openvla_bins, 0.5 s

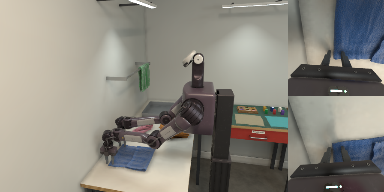R -175 397 1695, 4 95 30, 96 5 -26, 32. L -240 469 1482, 4 95 31, 97 5 -26, 32. Base. Camera 1713, -4 -95 -31

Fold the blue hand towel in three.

128 127 129 128 128 128 74 128 128 128 128 128 128 74 128 128 128
